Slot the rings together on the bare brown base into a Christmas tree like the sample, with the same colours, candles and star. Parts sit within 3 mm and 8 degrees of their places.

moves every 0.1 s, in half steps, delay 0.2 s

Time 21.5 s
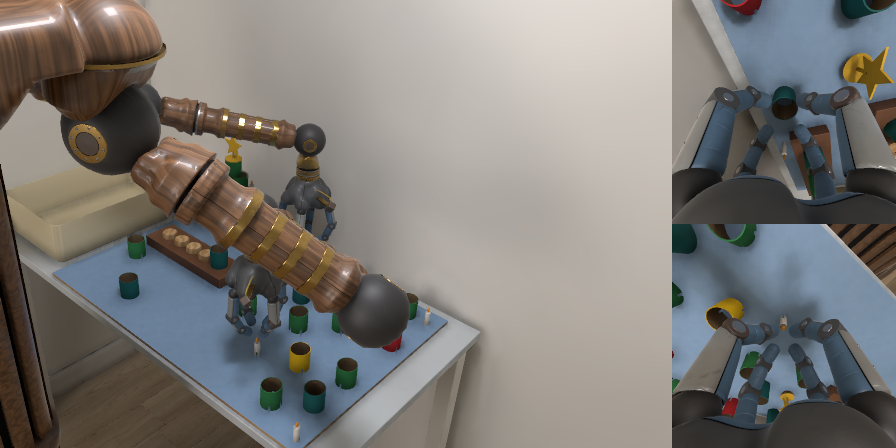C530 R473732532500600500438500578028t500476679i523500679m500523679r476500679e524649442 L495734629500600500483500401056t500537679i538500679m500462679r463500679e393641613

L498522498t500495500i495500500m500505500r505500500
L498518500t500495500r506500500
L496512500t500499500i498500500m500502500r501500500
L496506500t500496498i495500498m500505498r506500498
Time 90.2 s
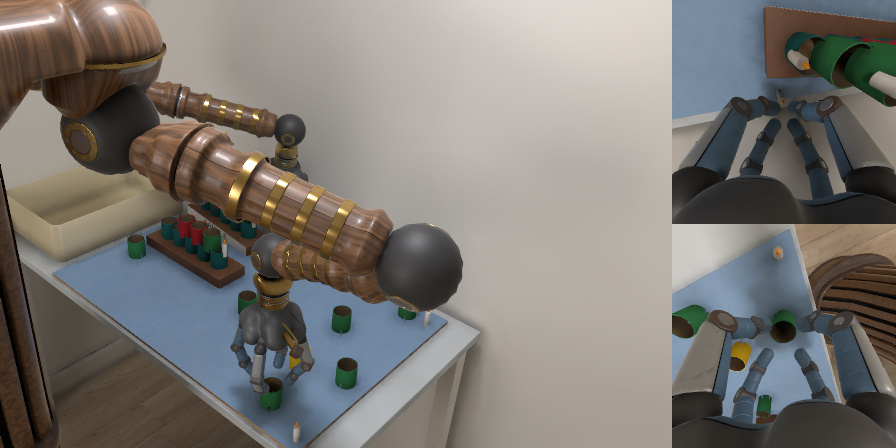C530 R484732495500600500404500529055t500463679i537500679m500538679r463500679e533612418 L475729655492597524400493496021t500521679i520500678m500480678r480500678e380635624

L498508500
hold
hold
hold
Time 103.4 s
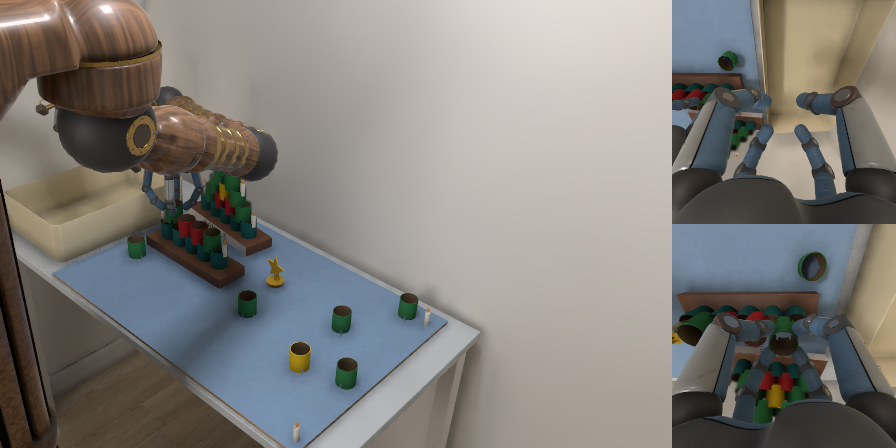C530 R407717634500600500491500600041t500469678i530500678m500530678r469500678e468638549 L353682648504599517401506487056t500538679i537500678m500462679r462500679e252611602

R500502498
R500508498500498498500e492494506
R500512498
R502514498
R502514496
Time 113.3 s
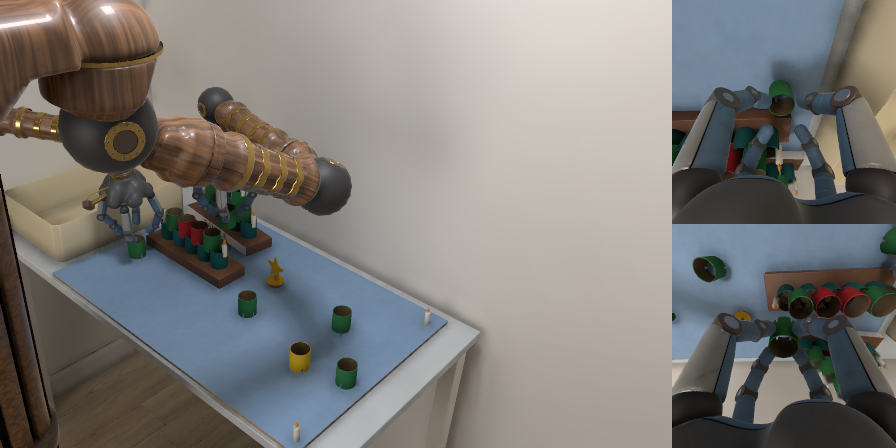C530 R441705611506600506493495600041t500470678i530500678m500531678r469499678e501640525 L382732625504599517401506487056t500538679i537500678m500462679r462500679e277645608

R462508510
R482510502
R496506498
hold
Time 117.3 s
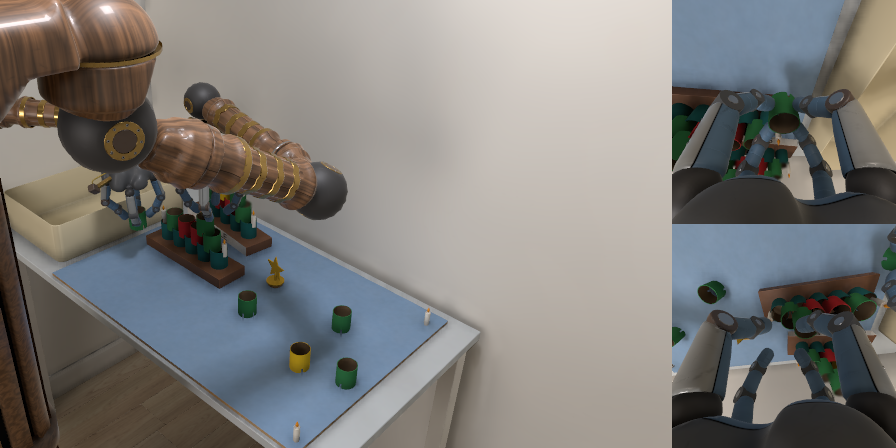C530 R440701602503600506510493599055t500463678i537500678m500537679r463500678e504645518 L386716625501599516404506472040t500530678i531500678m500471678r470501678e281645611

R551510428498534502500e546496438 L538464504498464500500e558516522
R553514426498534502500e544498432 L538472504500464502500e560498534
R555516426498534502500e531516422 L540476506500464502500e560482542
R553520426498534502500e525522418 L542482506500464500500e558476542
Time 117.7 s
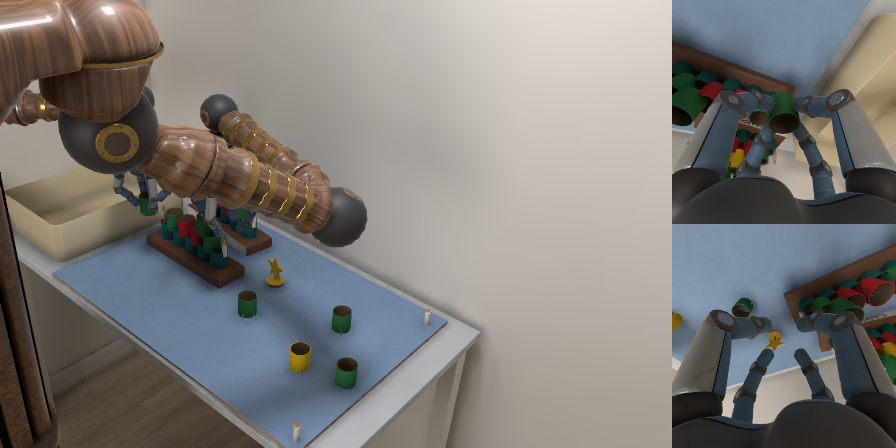C530 R450703589503600505533494594055t500463678i538500678m500537679r463500678e511647506 L393708626498599515414505450040t500530678i531500678m500471678r470501678e290649614

R553522426498534502500e537496422 L540486504502464500500e556474540
R553524426498534502500e535492420 L538492504502466500500e554472536
R555524426498532502500e519510412 L538494504502466500500e554472534
R553524426498532502500e507522408 L536498504502466500500e552472530
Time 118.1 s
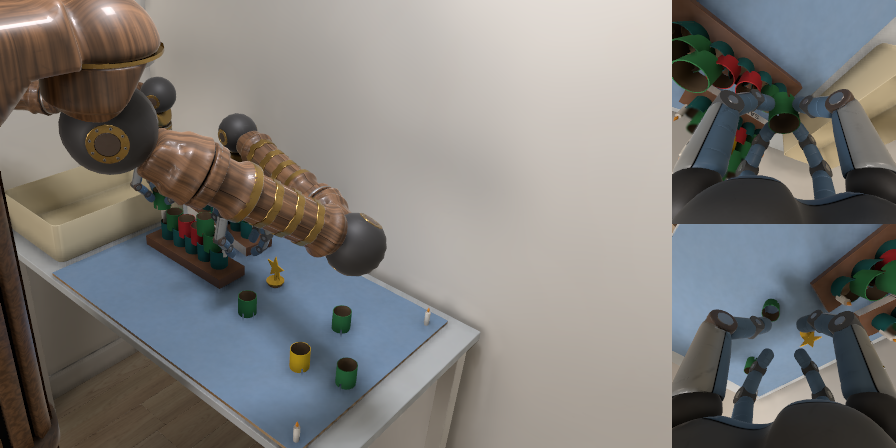C530 R463708571502600504560495580055t500463678i538500678m500538679r463500678e520649483 L403705628492599514433505426040t500530678i531500678m500471678r470501678e305643625

R553524426498534502500e503522408 L532502504502468500500e548470526
R553526426498534502500e499518408 L524506504502474500500e540470524
R551528428498532502500e493516408 L518508502502480500500e532470520
R551530428496532500500e489514412 L512512500500488500500e520484510
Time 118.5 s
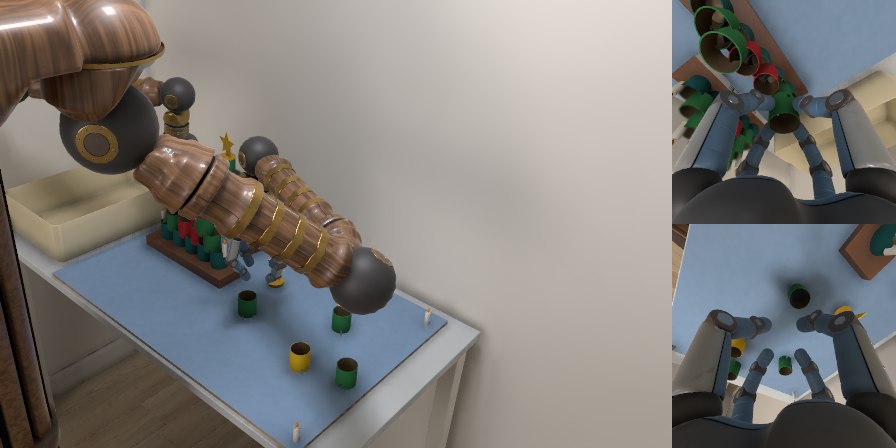C530 R475714555501600503578497562055t500463678i538500678m500538679r463500678e521654460 L410706630488598513453506412040t500530678i531500678m500471678r470501678e315636631

R550530430496534500500e485512414 L504514498500494500500e510500502
R548530432498534500500e483512416 L500510498
R546530432498534502500e479510418
R544530434498534502500e477508424
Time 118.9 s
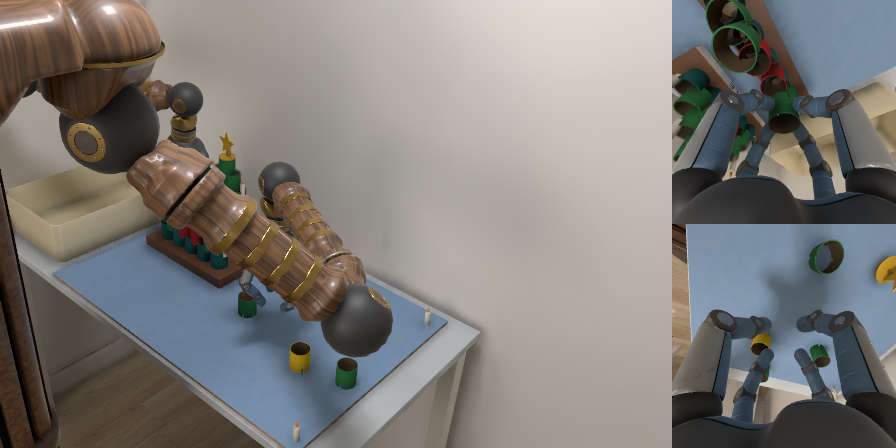C530 R486721540501600502592499540055t500463678i538500678m500538679r463500678e518657440 L412708630487598512458506409040t500530678i531500678m500471678r470500678e317634632

R542530440498532500500
R536530452498526500500
R526528462498520500500
R516522476498512500500
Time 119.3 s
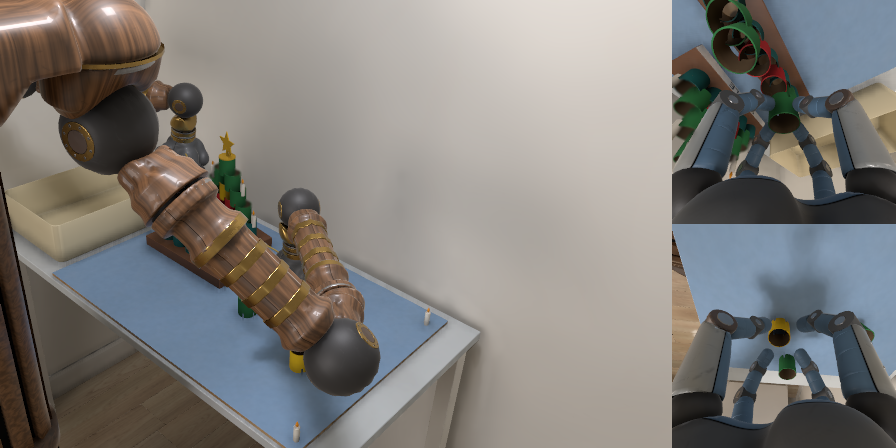C530 R495728527500600501598500518055t500463678i538500678m500538679r463500678e512659424 L412708630487598512458506409040t500530678i531500678m500471678r470500678e317635632

R506516488500506498500
R502508494500502498500
hold
hold
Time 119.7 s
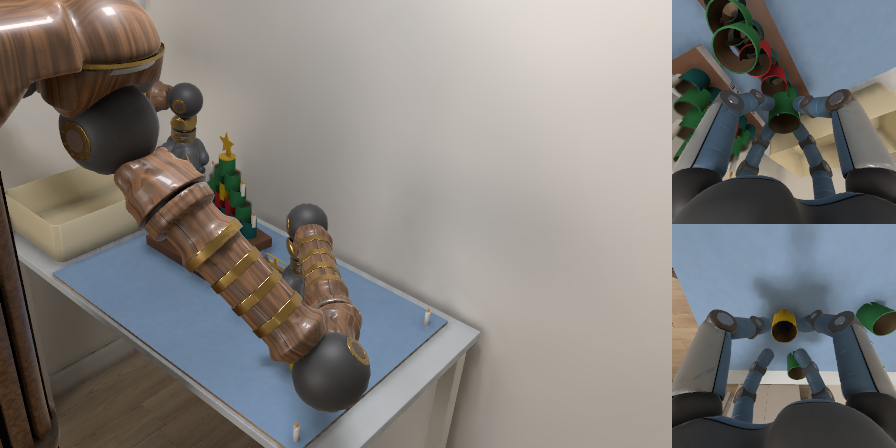C530 R498732524500600500599500511055t500463678i538500678m500538679r463500678e509660420 L412708630487598512458506409040t500530678i531500678m500471678r470500678e317635632

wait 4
R496500500
hold
R498498500
Lt500497499i494499498
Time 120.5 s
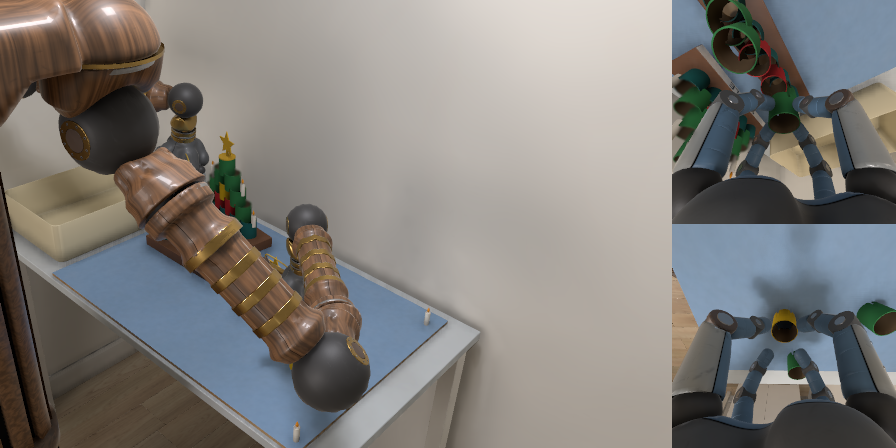C530 R498732524500600500599500511055t500463678i538500678m500538679r463500678e509660420 L412708630487598512458506409040t500530678i531500678m500471678r470500678e317635632

hold
R498502500
R500512500 L498504500500498498500
R502520500 L498512502
R500526500 L498516500500498498500
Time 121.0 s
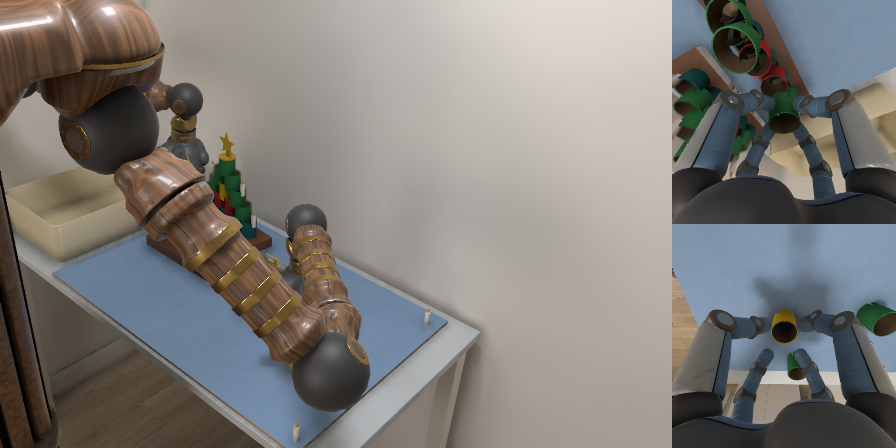C530 R497733524500600500599500512055t500463678i538500678m500538679r463500678e509660420 L412708630487598512458506409041t500531678i531500678m500471678r470501678e317635632

R498528500t500501500i498500500m500498500r502500500 L498516498
R498524498t500503500i496500500m500496500r504500500 L498514500
R500520498m500496500 L498514500t500497499i496499498m500504498r504500498
R498514498t500503500i496500500m500495500r504500500 L498514498t500499500i499500500m500501500r501500500
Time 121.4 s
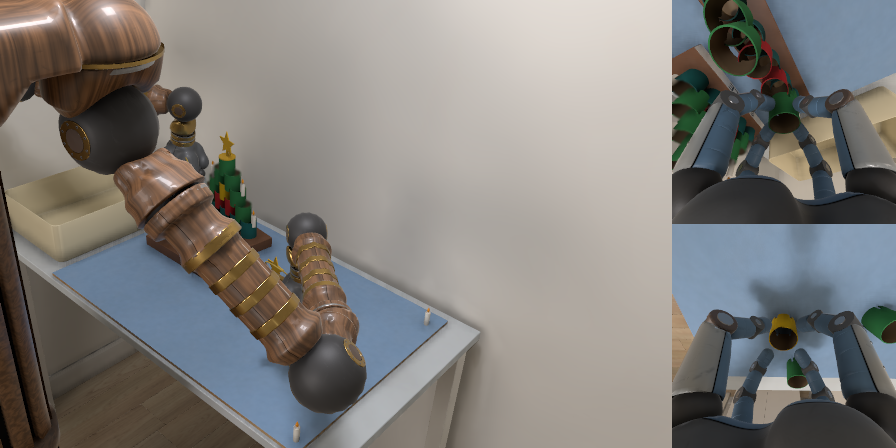C530 R498739524500600500599500511054t500463678i537500678m500537679r464500678e508662420 L412712630488599512460506409041t500531678i531500678m500471678r470501678e316637631

R498506498t500503500i496500500r504500500 L498512498t500501500i501500500m500499500r499500500
Rt500503500 L498506498t500501500i501500500m500499500r499500500
Rt500501500i497500499m500496499r503500499 L500504498t500502500i502500500m500498500r498500500
Rt500503499i494500497m500493497r506500497 Lt500503500i503500500m500498500r498500500
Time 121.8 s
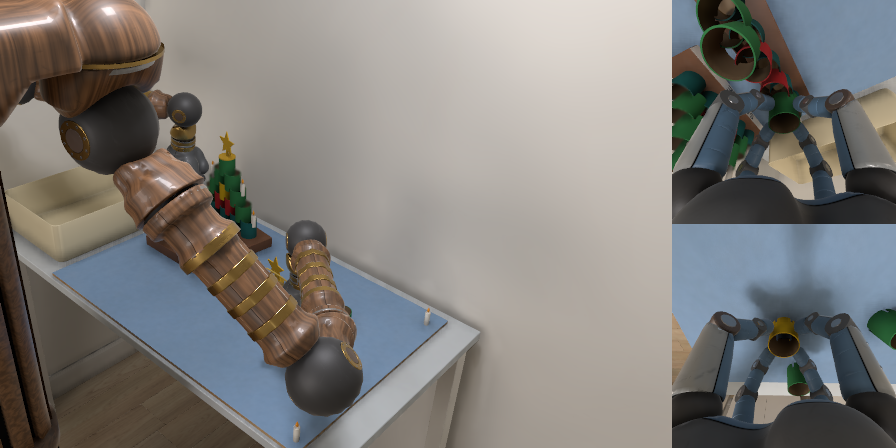C530 R498742524500600500599500512045t500467678i532500679m500532679r468500679e507662420 L412715630488599512460506409043t500532679i532500679m500469679r469501678e316638630

R500498500 L498498498t500504500i504500500m500497500r496500500
R498486500t500504499i494500498m500494498r507500498 L498486498m500496500r496500500
R496468500500498500500t500504498r506500498e514488506 L498470498t500502500m500496500
R490442510500494500500 L494448494r498500500e498476512
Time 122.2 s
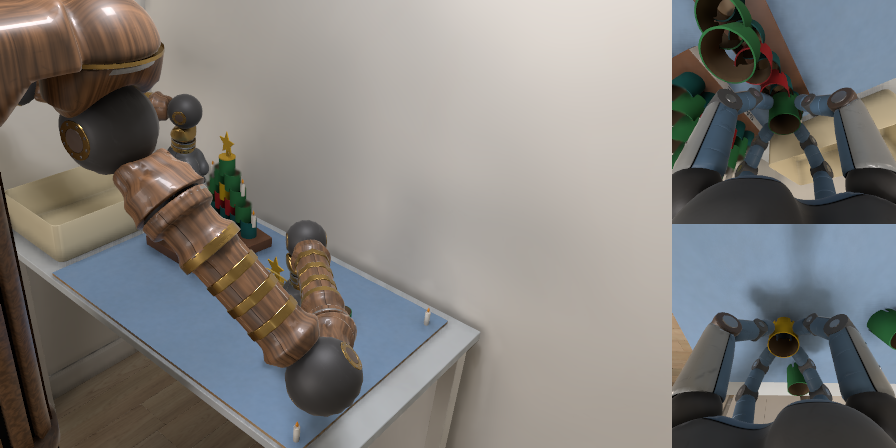C530 R498741524500600500599500511042t500468678i531500678m500530678r469500678e507662420 L412716630488599512460506409048t500535679i535500678m500467679r467501678e316638630

R482424522500490500500 L486434486498502500500e490470512
R468422538500482500500 L470442470496504498500e472480502
R456428554500472500500t500503499 L456464454494504496500t500501500i501500500m500499500r499499500e456480498
R450438562500468500500 L442490440494506496500e442486492
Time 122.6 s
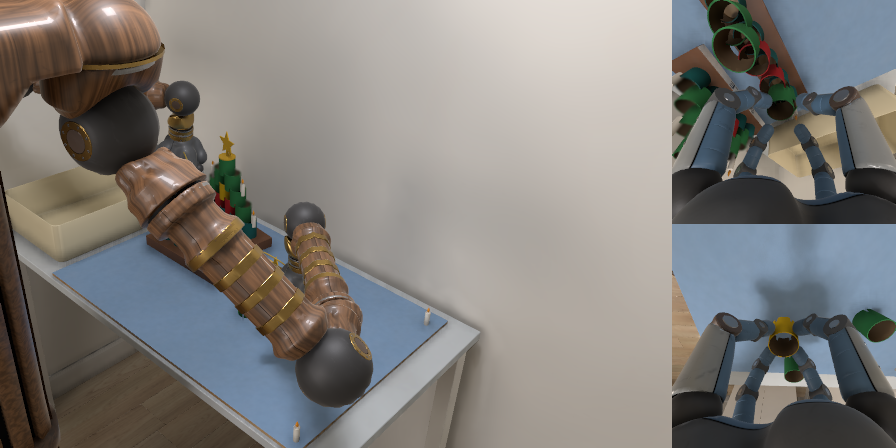C530 R496730526500600500599500516041t500469678i531500678m500530678r470500678e511659423 L411705629489599512459506409054t500537679i537500679m500463679r464501678e315634632

R446446566500468500500 L434512430494506496500e434504478
R444454568500468500500e539468608 L433528426492506496500e430520466
R444458570500468500500e545448616 L435536428492506496500e430524460
R445460572500468500500e529458614 L436542430492506496500e432522458
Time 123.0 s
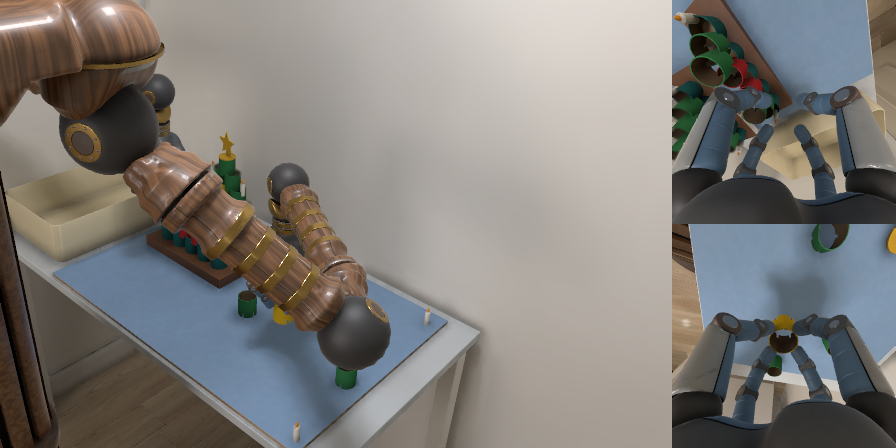C530 R484715541500600500592500540041t500468678i530500678m500529678r470499678e521654447 L397703614493599508455504411055t500538679i537500679m500463679r463500678e298633627

R443462572500468502500e509474610 L438546434494508496500e434516458
R441466572500468502500i495498498m499495498r506501498e499480606 L442548436494508496500e438516458
R441468572502468500500e493480606 L446548440494506496500e442512458
R441470572502468500500e487478604 L458544450494504496500e454508464
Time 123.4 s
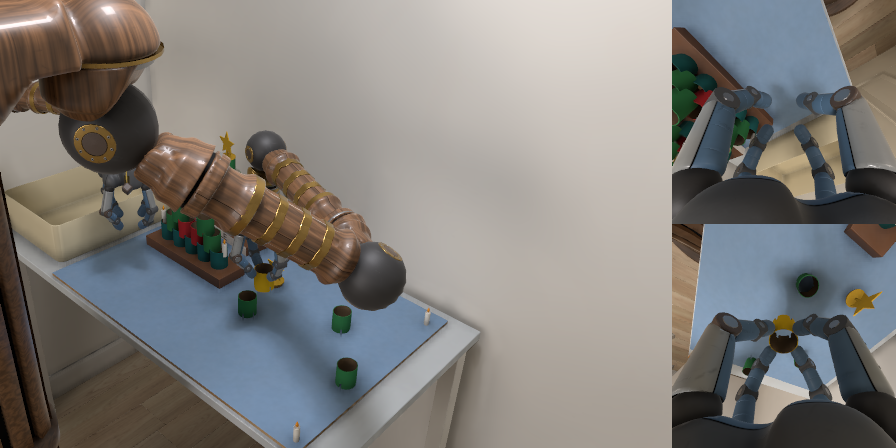C530 R472706558500600499579500561041t500468678i530500678m500529678r470499678e525646472 L384713599497600504450502414056t500538679i538500679m500462679r463500678e283637617

R441470572502470500500e483474602 L470538464496504496500
R441472572502470500500e477474598 L482530480
R443474572502468502500e471474596 L492520490498500500500
R443476574502468502500e467470592
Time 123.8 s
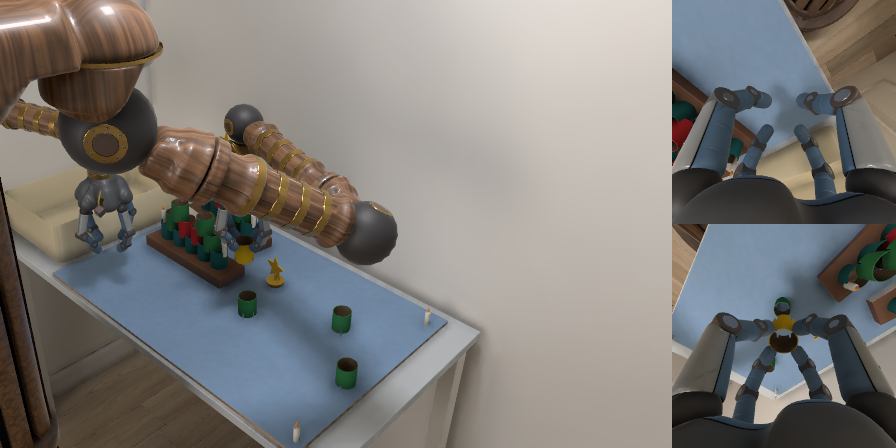C530 R460701572501600499564500577041t500468678i530500678m500529678r470500678e522642490 L376722590500600501447501415056t500538679i538500679m500462679r463500678e275639611

R441480572502468500500e463470590 L500500496
R441482572502468500500e459470586
R442484570502468502500e455474580
R443486572502468500500e451474576 L500498498
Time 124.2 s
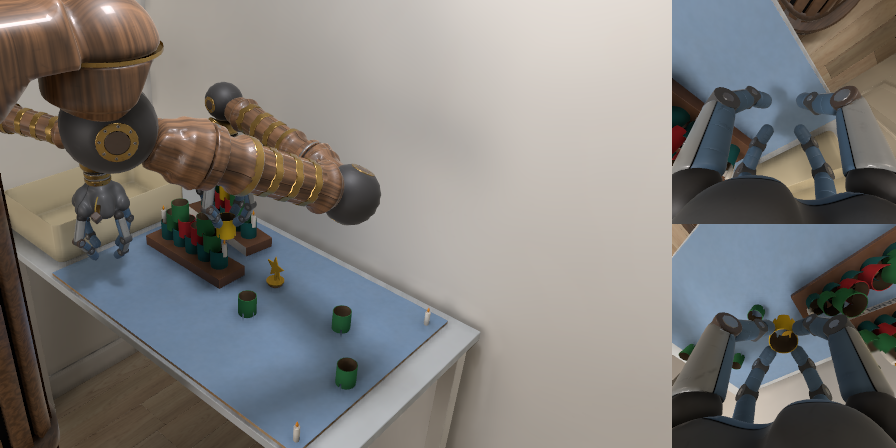C530 R447696589501600499543501590041t500468678i530500678m500529678r470500678e515635511 L375725589500600500447500415056t500538679i538500679m500462679r463500678e274639610

R444490570502466500500e447474574
R444496570502466500500e446476568
R446504568502466502500e444480562
R450520562504468502500e444488552
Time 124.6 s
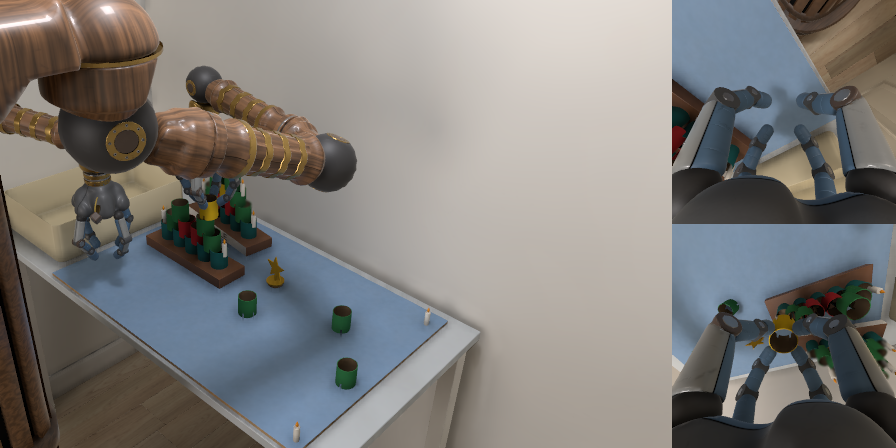C530 R433693608500600499516501599041t500468678i530500678m500529678r470500678e501628533 L375725589500600500447500415056t500538679i538500679m500462679r463500678e274639610

R458536552504470500500
R474550534502480500500
R488556516502492500500e470534506
R498544504e482536496
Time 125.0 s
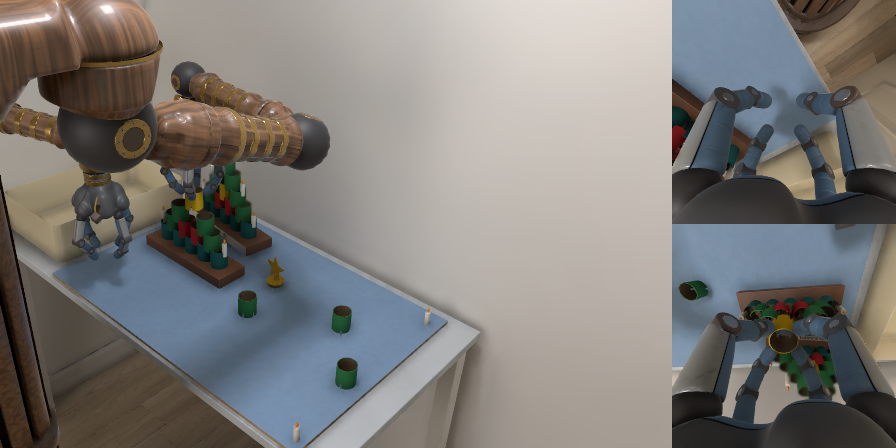C530 R422699621500600499492501600041t500468678i530500678m500529678r470500678e489627543 L375725589500600500447500415056t500538679i538500679m500462679r463500678e274639610

R500528496
R502512496
hold
hold
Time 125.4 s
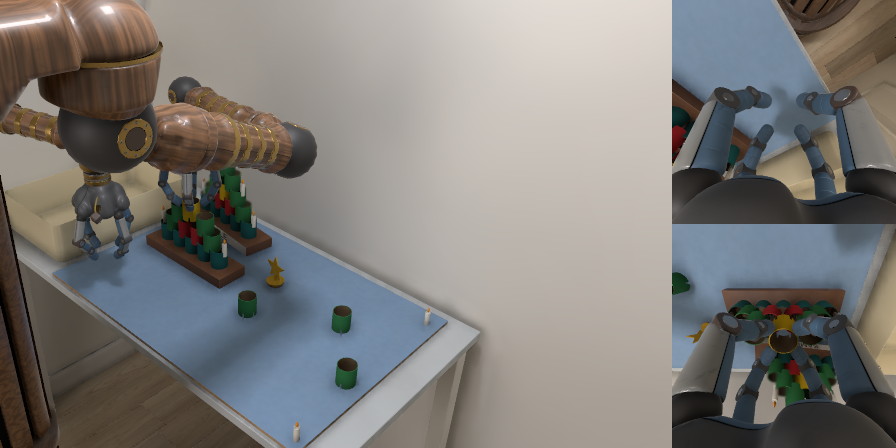C530 R421707623500600499490501600041t500468678i530500678m500529678r470500678e487632542 L375725589500600500447500415056t500538679i538500679m500462679r463500678e274639610

Rt500504498i495497498m498495498r505502498
hold
hold
hold
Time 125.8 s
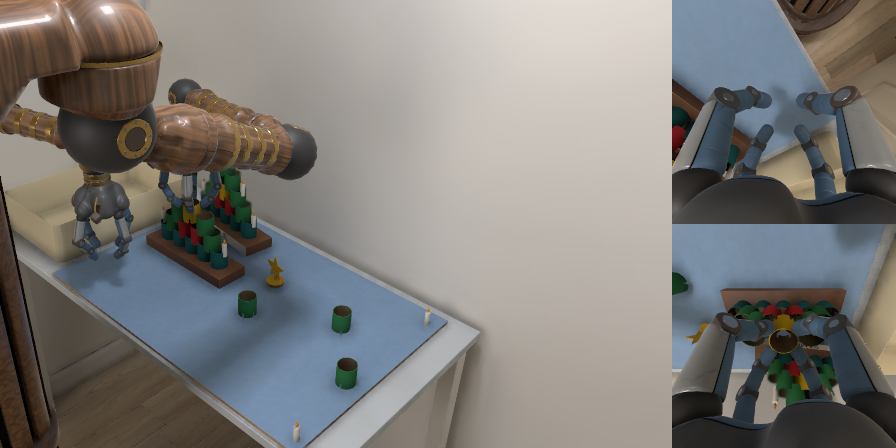C530 R421708623500600500491500600041t500468678i530499678m500529678r470500678e487632542 L375725589500600500447500415056t500538679i538500679m500462679r463500678e274639610

hold
R502498496 L502498496
hold
R500498496
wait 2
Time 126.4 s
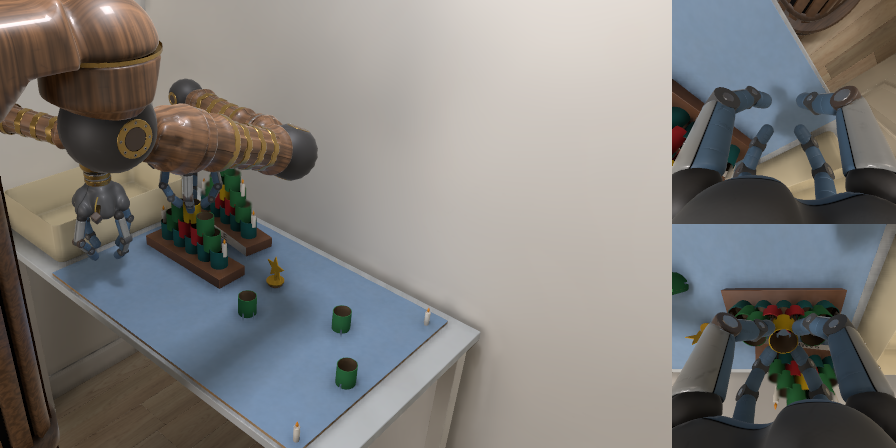C530 R422708622500600500491500600041t500469678i530499678m500529678r470500678e487632541 L375725589500600500447500415056t500538679i538500679m500462679r463500678e275640610

R502496498502502500500
R502498498502504500500
R502504498
R500512498i495498498m497495498r506500498
R500516498
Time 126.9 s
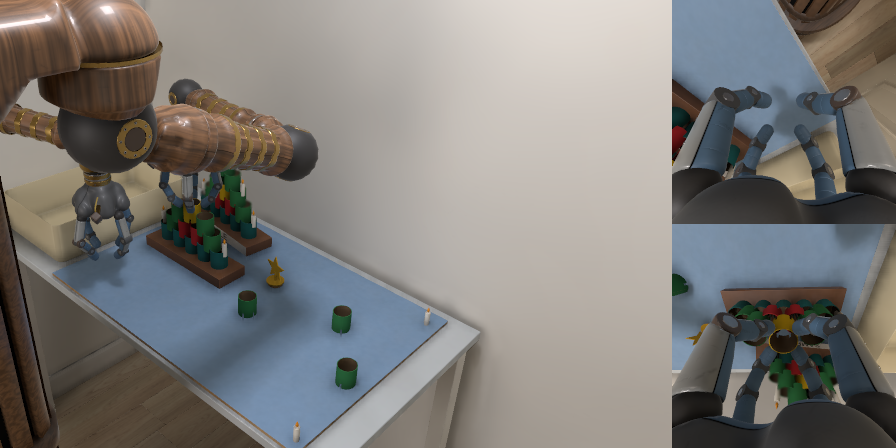C530 R422708623500600501492499600041t500469678i530499678m500529678r470500678e487633541 L375725589500600500447500415056t500538679i538500679m500462679r463500678e275640610

R500514496t500503499i496499499m498496499r504500498
R500512496t500501500i499500500m500499500r502501500
R502510498t500499500i501500500m501501500r500501500
R500508498t500499500m500501500r499501500
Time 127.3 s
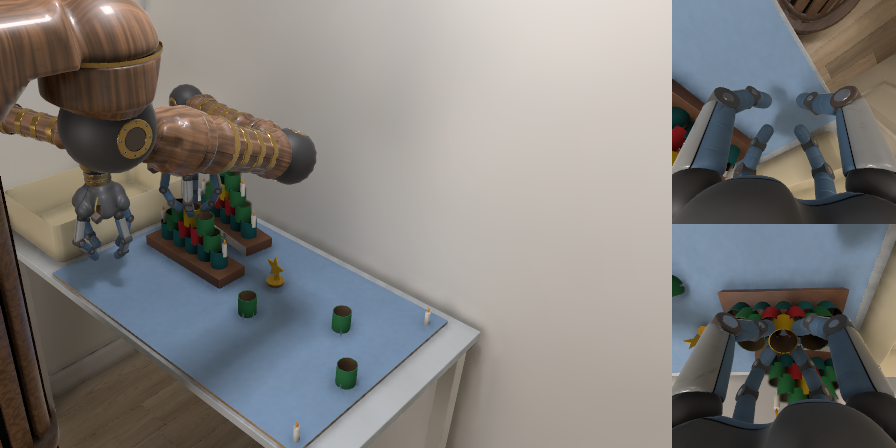C530 R422711623500600501492500600042t500468678i531500678m500530679r470499679e487635541 L375725589500600500447500415056t500538679i538500679m500462679r463500678e275640610

R500504496t500498499i502499499m500502499r498500499
Rt500498500i503499500m500503500r497500500
R500498498t500497500m500503500r497500500
R500484496t500498500i503500500m500505500r496500500
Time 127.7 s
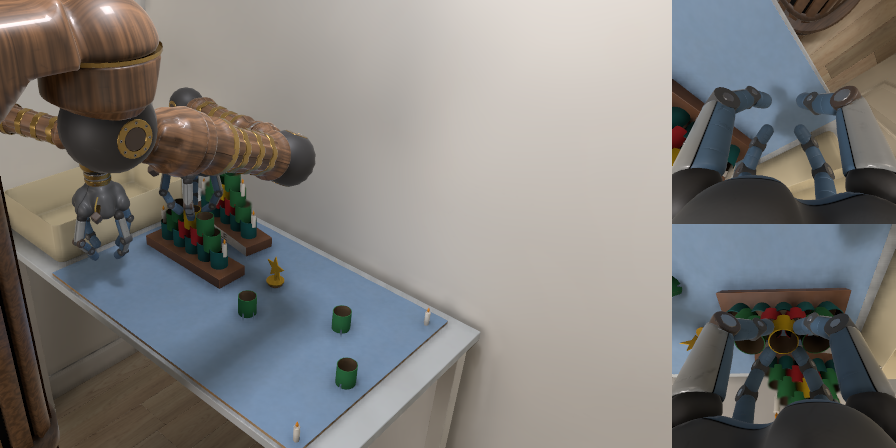C530 R422713623500600501492500600046t500466678i532499678m500531678r468500678e486635540 L375725589500600500447500415056t500538679i538500679m500462679r463500678e275640610

R504470490t500499500i503501500
R516462468500506500500t500499501e528488486
R528462444500514500500i501501501e546496468
R541474422500520500500i501500501m500501501r499500501e558510448
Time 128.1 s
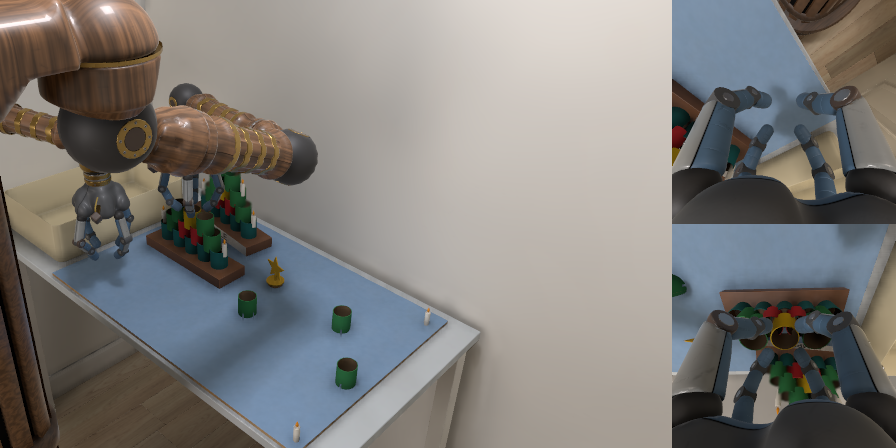C530 R422709621500600501493499600053t500464678i536499678m500536678r464500678e487634540 L375725589500600500447500415056t500538679i538500679m500462679r463500678e275640610

R547488406500522500500t500502500i499500500m500499500r501500500e562522434
R551498400498524500500t500503499i496500499m500497499r503500499e561526424
R551504400498524500500t500502500i498500500m500498500r502500500e555530420
R549508400498522500500i499500500m500499500r501500500e551530416
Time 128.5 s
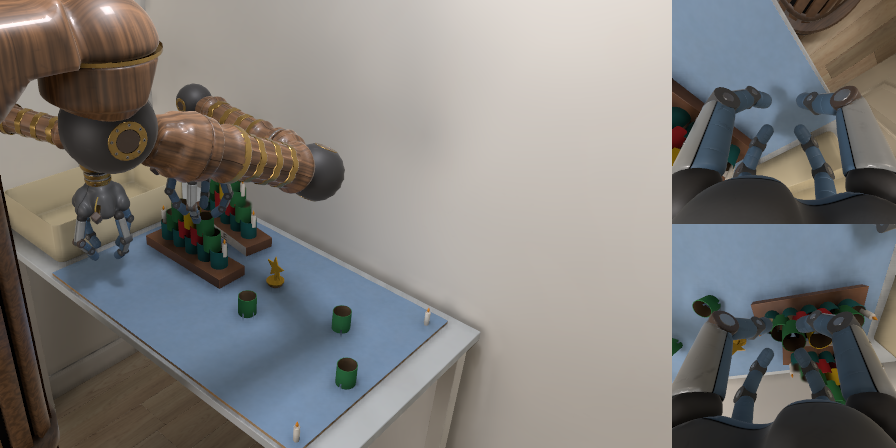C530 R433704601500600502511498599051t500465678i536500679m500536678r464500678e504638524 L375724589500600500447500415056t500538679i538500679m500462679r463500678e275640610

R549510400498522500500t500503499i495500498m500495498r505500498e547528412
R551512400498522500500t500503500i496500500m500496500r504500500e541526408
R551512400496520500500t500501500i498500500m500498500r502500500e539524402
R551514400496520500500t500503499i495500499m500496499r504500499e535522400
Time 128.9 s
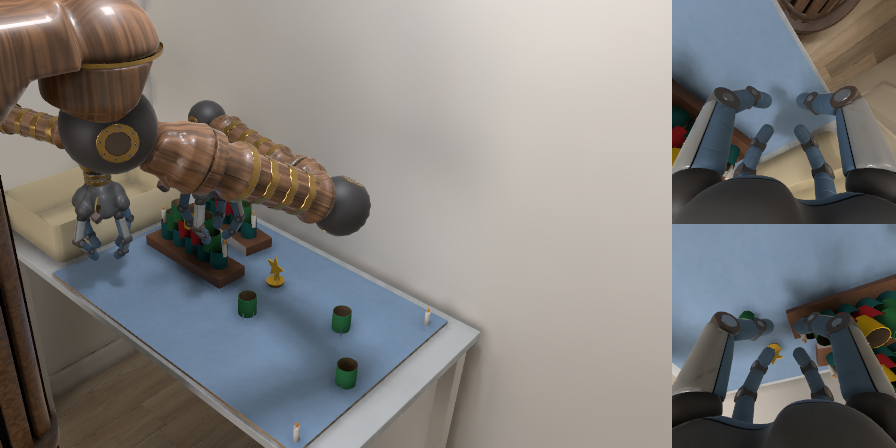C530 R443706580500600502527498596045t500468678i532500678m500532677r468500677e515644504 L375724589500600500447500415056t500538679i538500679m500462679r463500678e274639610

R551516400498522500500t500503501i497500501m500498501r502500501e531518396
R549516400498522500500t500503501i497500501m500498501r502500501e527516390
R549516400498520500500t500503501i497500501m500498501r502500501e523510388
R551518400498520500500t500505500i495500500m500496500r504500500e519504384
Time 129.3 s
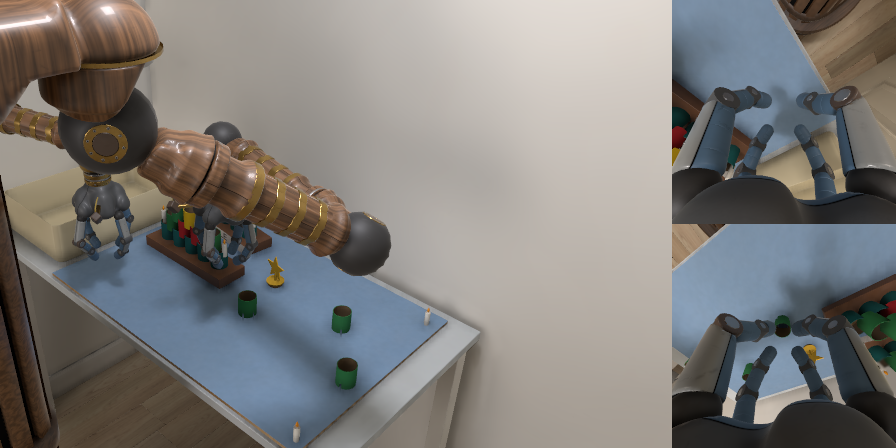C530 R454709559500600502542499591040t500471679i529500679m500530679r470500679e522648479 L375724589500600500447500415056t500538679i538500679m500462679r463500678e274639610

R551518400498520500500m500495500r505500500
R551518402498520500500t500501500i499500500m500499500r501500500
R549518402498520500500t500504499i494500498m500495498r505500498
R549518402498520500500t500501500i499500500m500498500r502500500e497480378
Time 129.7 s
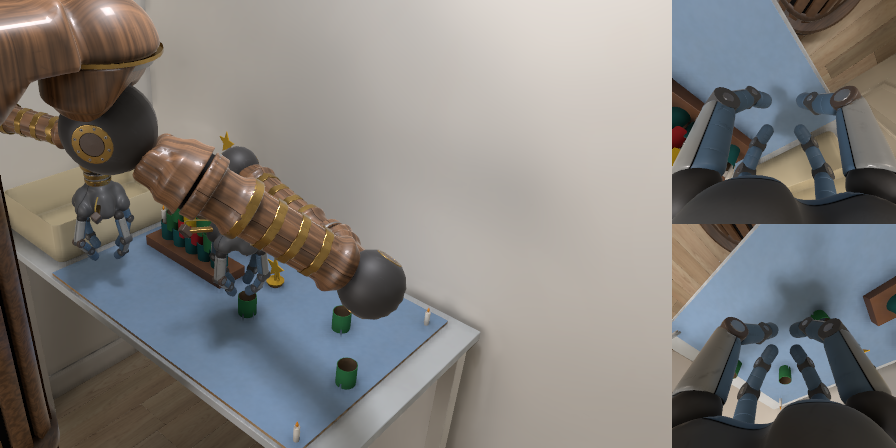C530 R465714538500600502555499583031t500475679i524500679m500526679r475500679e525649451 L375724589500600500447500415056t500538679i538500679m500462679r463500678e274639610

R549518402498520500500t500502499i497500499m500497499r503500499e491472380
R549520402498520500500t500499500i502500501m500500501r500500501e483470378
R547520404498522500500e475468380
R547520404498522500500r499500501
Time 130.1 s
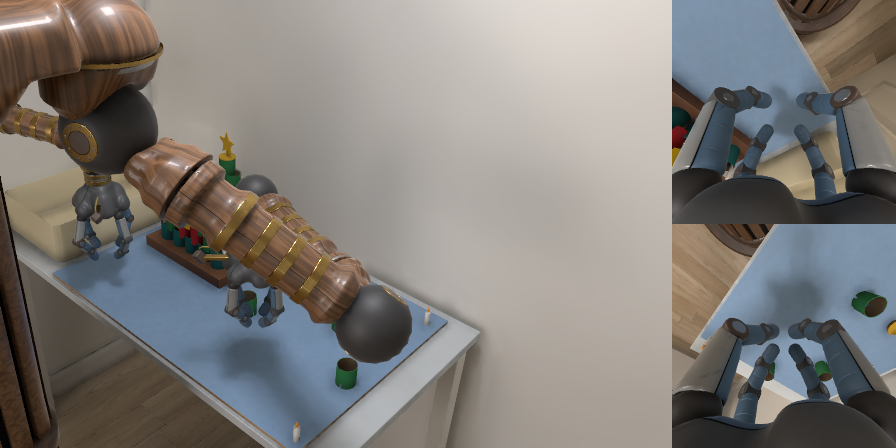C530 R475717519500600501566499575026t500477678i522500678m500523678r477500678e523645430 L375724589500600500447500415056t500538679i538500679m500462679r463500678e274639610

R549520404498520500500
R549522404498520500500
R547522406498522500500
R545524408500522500500e465438414
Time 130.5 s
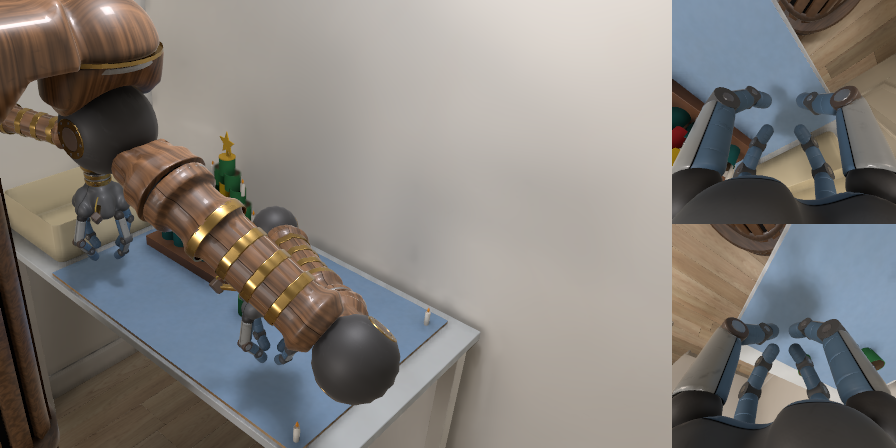C530 R487723495500600500578500562028t500476678i523500679m500524679r476500679e513635396 L375724589500600500447500415056t500538679i538500679m500462679r463500678e274639610

R543524412500522500500e494406440
R537522424500520500500e504412466
R530522442500516500500e492448472
R518520464e492476484
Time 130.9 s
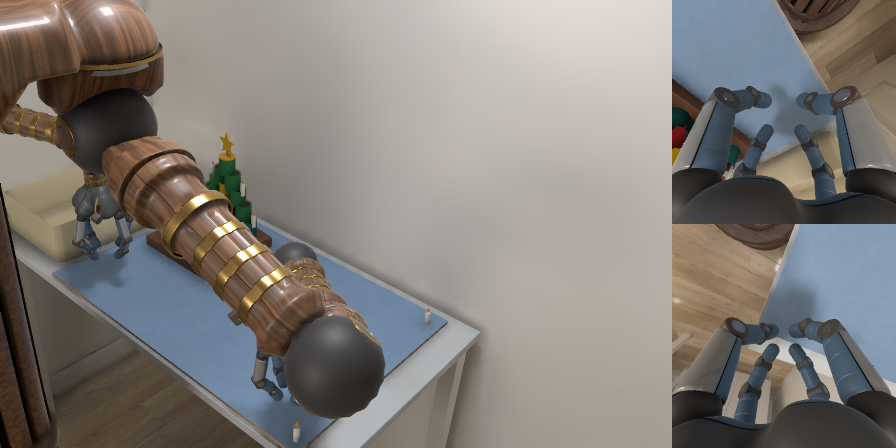C530 R495728478500600500587500550028t500476678i524500679m500524679r476500679e509623383 L375724589500600500447500415056t500538679i538500679m500462679r463500678e274639610

R506514480500502500500e504484500
R502506492e508492508
Re504498504
hold
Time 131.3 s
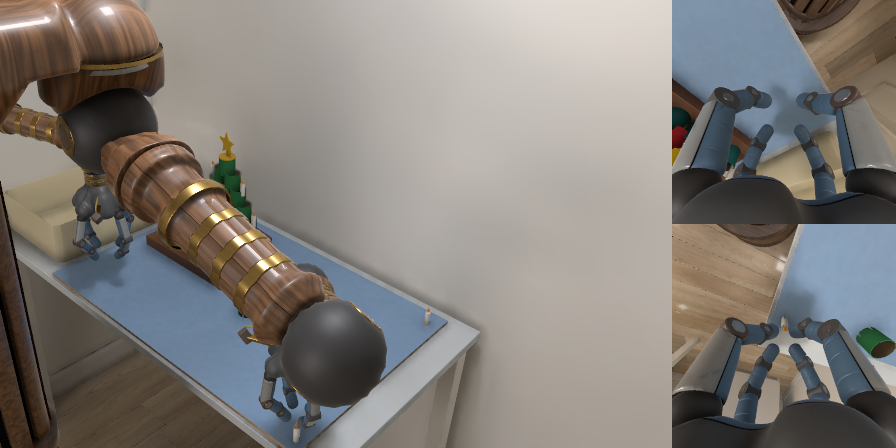C530 R499732471500600500589500545028t500476678i524500679m500524679r476500679e508614379 L375724589500600500447500415056t500538679i538500679m500462679r463500678e275639610

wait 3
R498500500
R496500502
hold
hold
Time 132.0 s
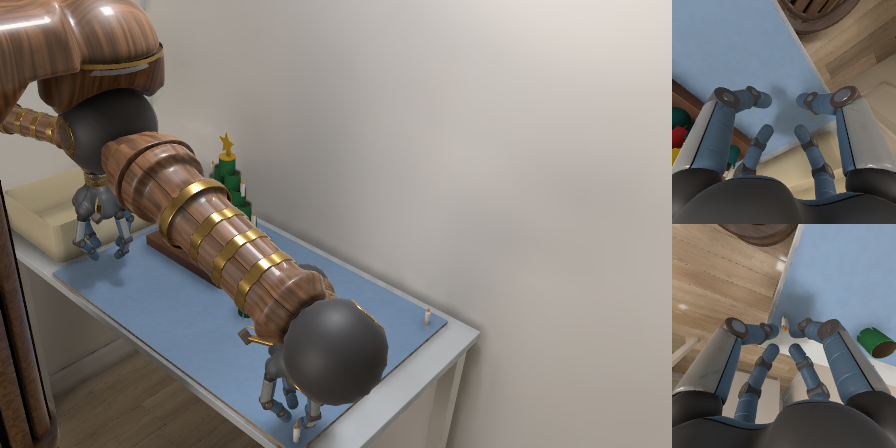C530 R499732471500600500589500545028t500476678i524500679m500524679r476500679e508614379 L375724589500600500447500415056t500538679i538500679m500462679r463500678e275639610

hold
R496510502500502500500
R496524504500504500500
R498536502
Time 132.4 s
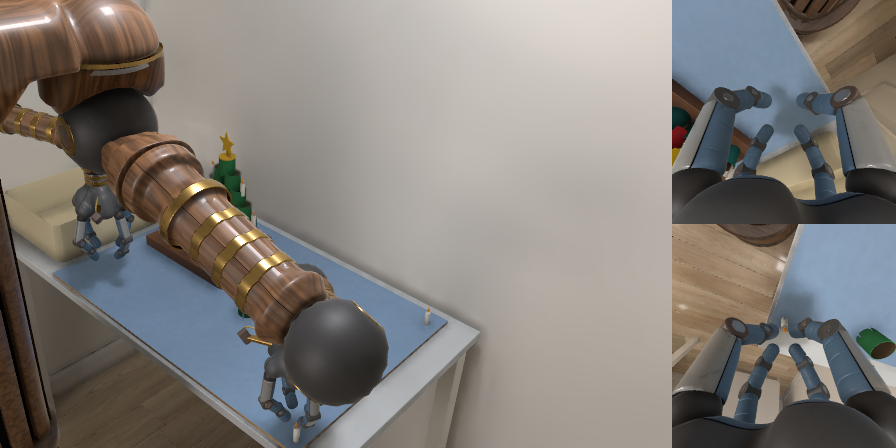C530 R498733472500600500590500545028t500476678i524500679m500524679r476500679e508615379 L375724589500600500447500415056t500538679i538500679m500462679r463500678e275639610

R498542500
R498536500
R498524500t500502501i497500500m500497500r503500500
R498514500t500507501i492500500m500492500r509500500
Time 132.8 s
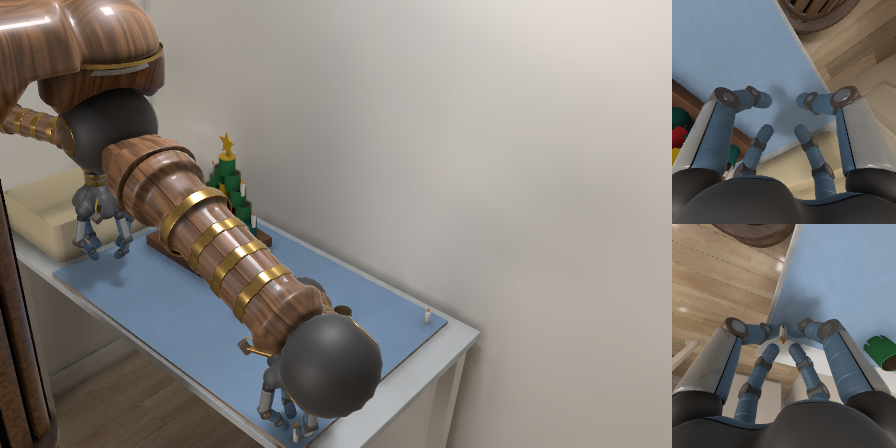C530 R498741472500600500590500543028t500476678i524500679m500524679r476500679e507622381 L376724589500600500447500415056t500538679i538500679m500462679r463500678e275639610

R500506498t500507500i494500500m500494500r507500500
Rt500504498i493500497m500493497r507500497
Rt500503500i497500500m500498500r503500500
Rt500504500i496500500m500496500r504500500
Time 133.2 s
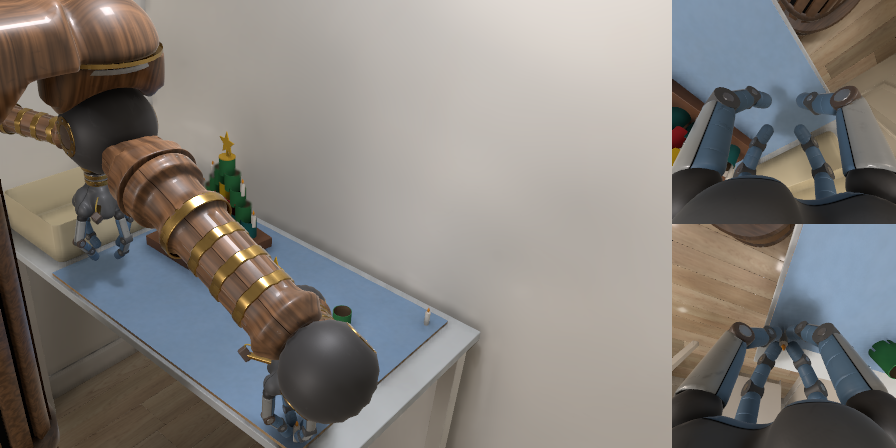C530 R498744472500600500590500544015t500483679i518500679m500518679r483500679e507623381 L375724589500600500447500415056t500538679i538500679m500462679r463500678e275639610

Ri502500501r499500501
R498486500t500501499i498500498m500498499r503500498
R496468502t500503498i493500496m500494496r507500496
R488446514500498500500t500504497r507500496e520472510
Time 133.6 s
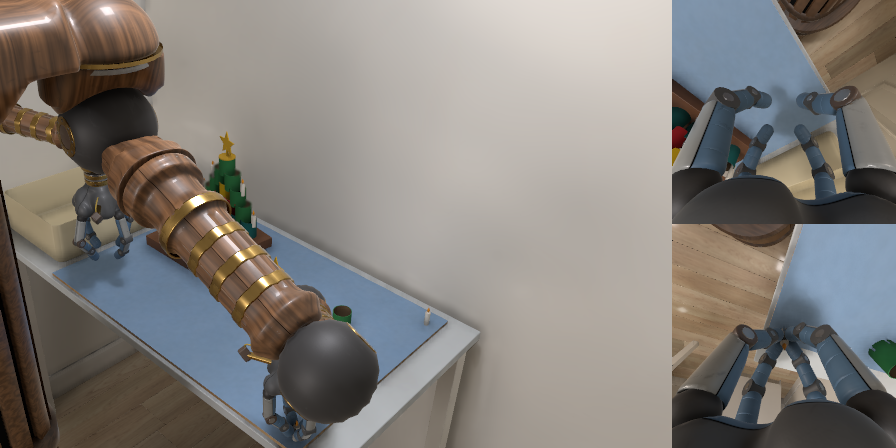C530 R498742472500600500590500544010t500485679i516500679m500515679r485500679e507623381 L376724589500600500447500415056t500538679i538500679m500462679r463500678e275639610

R480430532500494500500e530474522
R468432556500488500500e542490544
R457442572498482500500r505500497e552512568
R451452584498480500500e557526588
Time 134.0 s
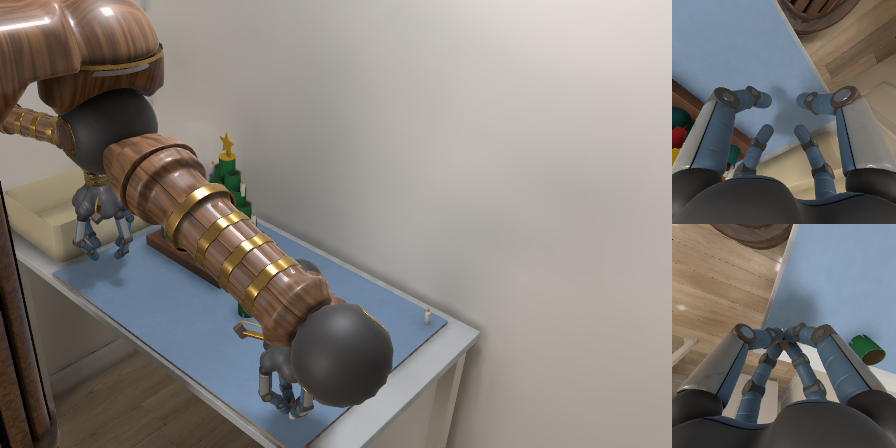C530 R494729479500600500588500548009t500486678i515500678m500514678r486500678e513618385 L375724589500600500447500415056t500538679i538500679m500462679r463500678e275639610

R449460588500480500500e555530598
R447466588500478500500
R447470588500478500500
R447472588502480500500
